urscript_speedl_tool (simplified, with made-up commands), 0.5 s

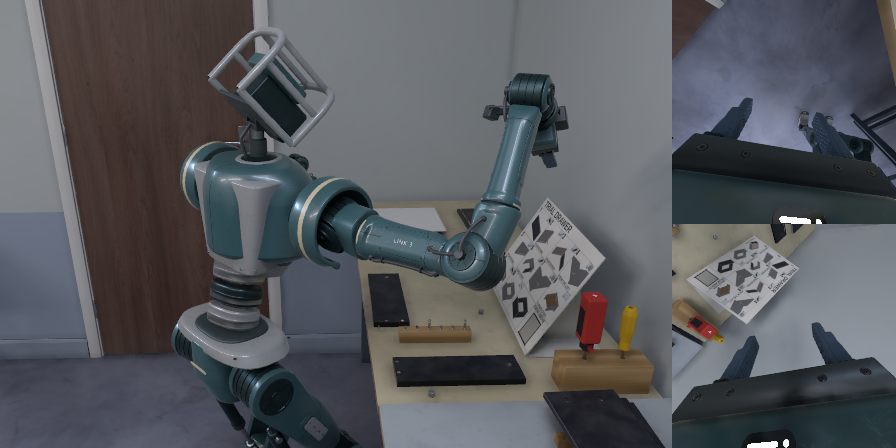R 418 283 1154, 44 58 68, 3 -77 64, 75. L -132 742 1909, 0 100 -1, 68 -1 -74, 84. Base. Camera 829, 0 36 93, 100 1 0

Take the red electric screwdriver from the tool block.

right: speedl(in_tool([-0.050, -0.079, 0.039, 0.18, 0.14, 0.69]), a=5)
right: rq_move(81)
left: speedl(in_tool([0.000, 0.000, 0.000, 0.00, 0.00, 0.00]), a=5)
left: rq_move(60)
set_base([0.000, 0.000, 0.000])
